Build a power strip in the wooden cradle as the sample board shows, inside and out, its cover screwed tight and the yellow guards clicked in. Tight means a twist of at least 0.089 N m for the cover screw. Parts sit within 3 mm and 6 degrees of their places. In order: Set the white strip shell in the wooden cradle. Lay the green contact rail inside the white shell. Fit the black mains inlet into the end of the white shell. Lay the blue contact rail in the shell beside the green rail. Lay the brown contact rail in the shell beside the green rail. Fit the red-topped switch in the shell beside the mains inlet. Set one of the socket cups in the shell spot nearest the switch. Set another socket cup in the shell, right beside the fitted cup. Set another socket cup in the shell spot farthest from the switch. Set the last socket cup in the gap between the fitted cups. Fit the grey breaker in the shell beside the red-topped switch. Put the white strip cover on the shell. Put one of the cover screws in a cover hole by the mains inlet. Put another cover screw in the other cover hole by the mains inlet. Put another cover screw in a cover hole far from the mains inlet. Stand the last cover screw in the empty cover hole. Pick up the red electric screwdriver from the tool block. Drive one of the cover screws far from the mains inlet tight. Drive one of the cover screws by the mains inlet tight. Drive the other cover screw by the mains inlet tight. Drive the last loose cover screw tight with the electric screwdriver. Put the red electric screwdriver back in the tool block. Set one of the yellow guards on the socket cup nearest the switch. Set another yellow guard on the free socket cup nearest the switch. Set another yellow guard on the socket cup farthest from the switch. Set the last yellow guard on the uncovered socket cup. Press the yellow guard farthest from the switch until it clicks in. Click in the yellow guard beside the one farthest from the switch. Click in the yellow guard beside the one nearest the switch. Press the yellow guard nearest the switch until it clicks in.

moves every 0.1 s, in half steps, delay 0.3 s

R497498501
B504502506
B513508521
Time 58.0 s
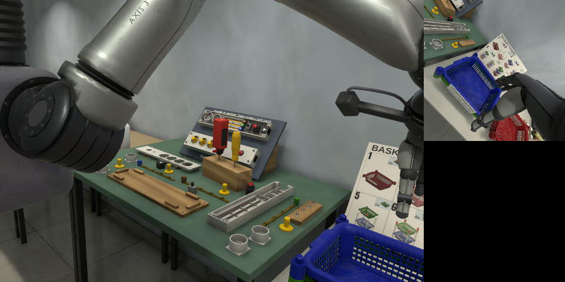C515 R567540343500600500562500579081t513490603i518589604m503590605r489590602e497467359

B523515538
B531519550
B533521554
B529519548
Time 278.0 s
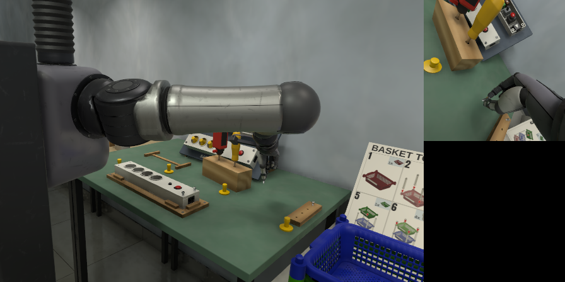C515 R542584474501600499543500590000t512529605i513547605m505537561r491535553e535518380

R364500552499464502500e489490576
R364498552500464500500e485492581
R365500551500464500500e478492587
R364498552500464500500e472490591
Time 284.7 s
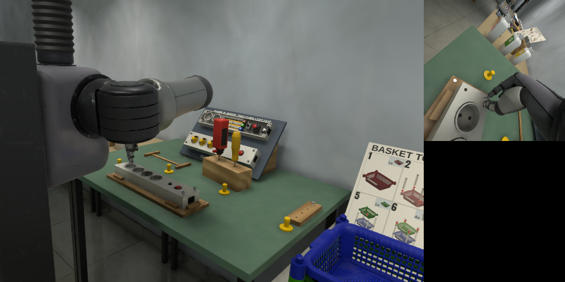C515 R430591519502600497453504588004t512527605i513549606m505537561r491535553e490521450

hold
hold
hold
hold
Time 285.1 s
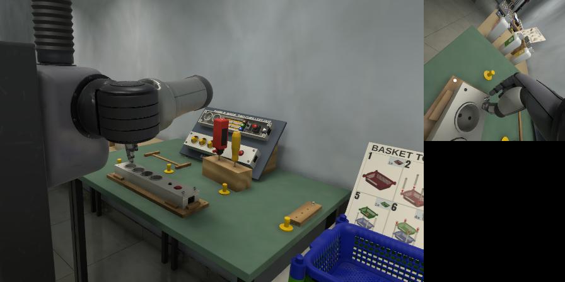C515 R430591519502600497453504588010t512523605i513555606m505537562r491534555e490521450

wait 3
R511476494501502498500
R529456489501506498500t500499500i500502500e531474485
R564444476500512500500e561462468
R597450465500518500500e581460453
R623464457500524500500e594462437
R633478453502526501500e593470430
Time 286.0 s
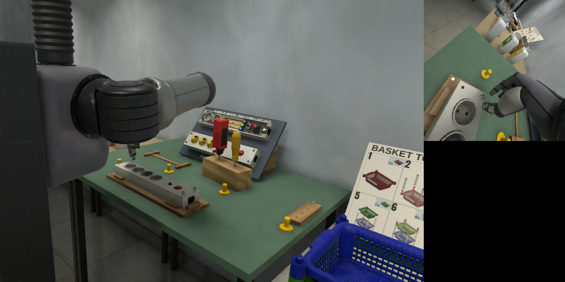C515 R433587518502600497454504589011t512523605i513556606m505537562r491534555e492519449

R634488451500528500500e589480424
R634494451500530500500e583486419
R634498451500532500500e575492418
R636498452500532500500e570498413
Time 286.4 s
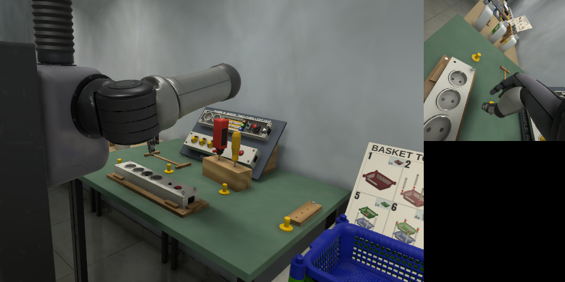C515 R453581511502600498467503594012t512522605i513557606m505537562r491534555e506513440

R633498453500532500500
R633498453500534500500
R633500453500534500500
R633498453500534500500
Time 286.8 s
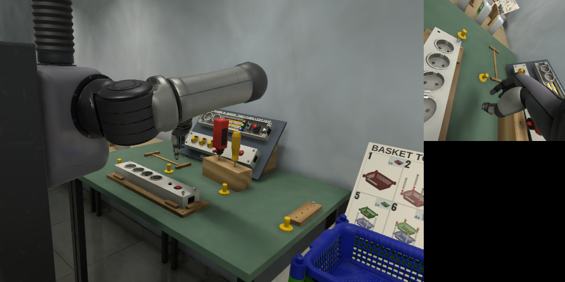C515 R476581503501600498484502599012t512522605i513557606m505537562r491534555e520511426

R633498453500534500500e535508413
R633498455501534498500e530510415
R631500454501536498500e524516423
R631498454501536498500
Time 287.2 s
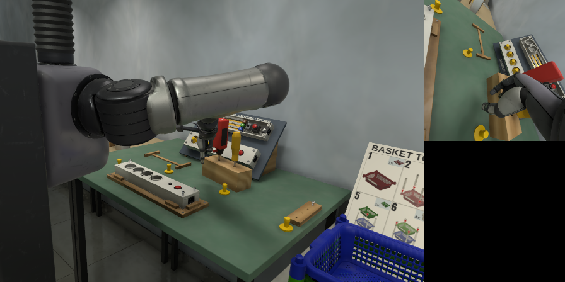C515 R499581496500600498504502600012t512522605i513557606m505537562r491534555e528511411

R633498455501534498500
R635498454501534498500
R633498453501534498500
R633498453500534500500
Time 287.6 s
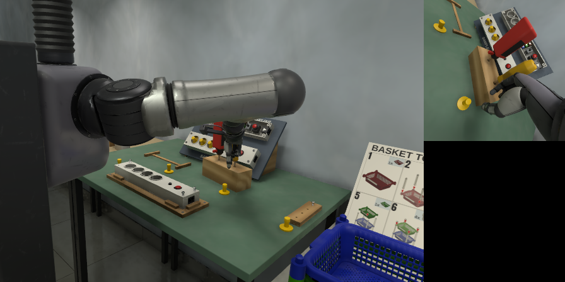C515 R521581488500600499524501597012t512522605i513557606m505537562r491534555e533513398

R633498453500532500500
R635498454501530498500e502516466
R636502452501530498500
R636510452501530498500
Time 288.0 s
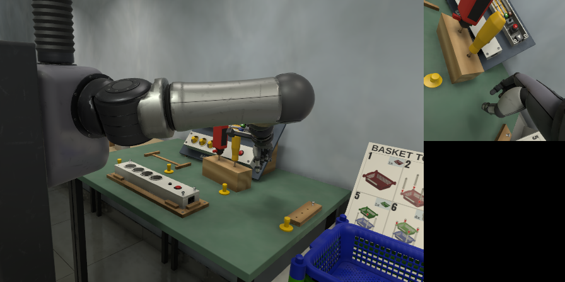C515 R544581480500600499543501590012t512522605i513557606m505537562r491534555e534514388

R631522454501528498500
R620538458501524498500
R591550469501518498500
R557554480501512498500
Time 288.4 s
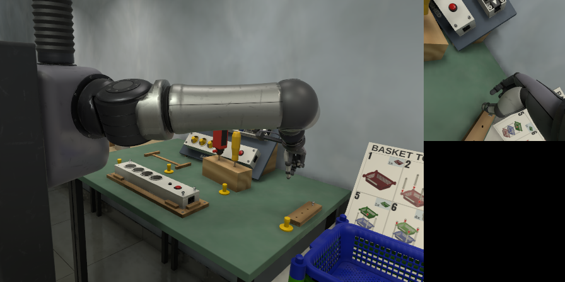C515 R565581473500600500556500583012t512522605i513557606m505537562r491534555e535517384

R528540491
hold
hold
hold
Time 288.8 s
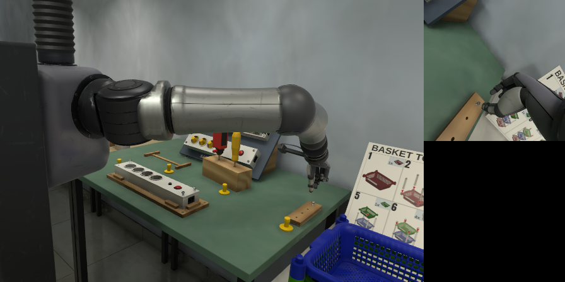C515 R582590467500600500566500575012t512522605i513557606m505537562r491534555e535519387

hold
hold
hold
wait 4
R496498500
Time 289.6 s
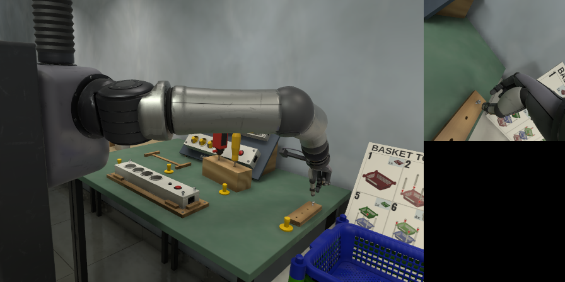C515 R583592467500600500566500575012t512522605i513557606m505537562r491534555e535520388

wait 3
R496518498
R495536496t500506500i500495500
R495546496i500494500
R497542497500502500500t501506500i501494500
R496526498t501506500i501493500
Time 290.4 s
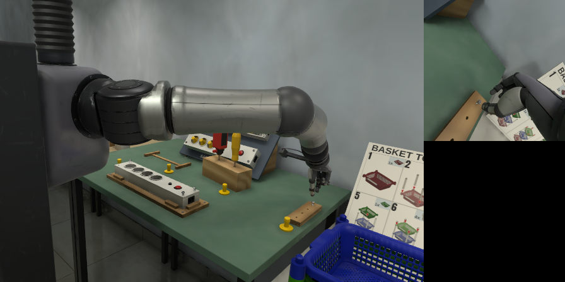C515 R583592467500600500566500575012t512522605i513557606m505537562r491534555e535520388

Rt500505500i501494500
Rt500505500i501494500
Rt500503499i500496499
R498500499m500500499r500500499
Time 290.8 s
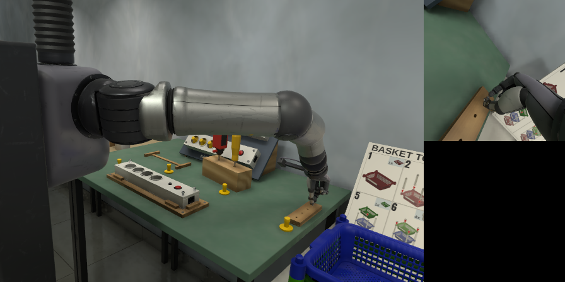C515 R583600467500600500567500575002t513529605i513550606m505537562r491534555e535523390

hold
Rm500500498r500501498
hold
hold
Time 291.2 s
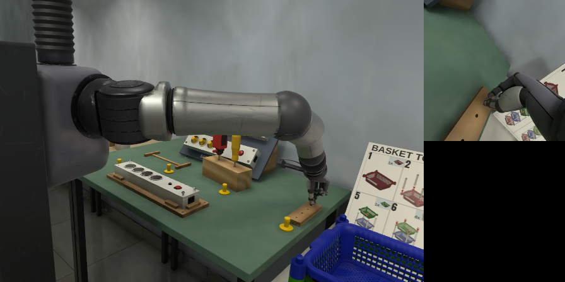C515 R583600467500600500567500574000t512530605i513548606m505537562r491534555e535523390

hold
hold
hold
R493474501500498500500e502500486
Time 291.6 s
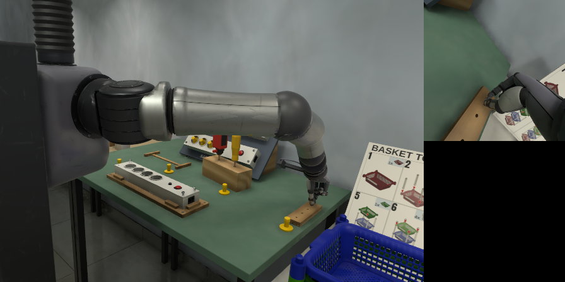C515 R583600467500600500567500574000t512530605i513548606m505537560r491535553e535523390

R482448505500496500500
R452422513500490500500
R418414522500484500500
R386428529500478500500
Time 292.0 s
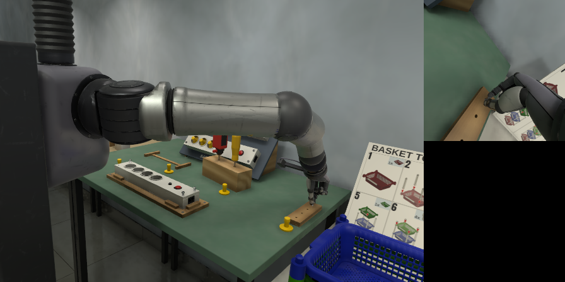C515 R582598467500600500566500575000t512530605i513548606m505537560r491535553e535523390

R366452534500474500500
R355474538500470500500
R352488540500470500500
R350494540500468500500e500496520
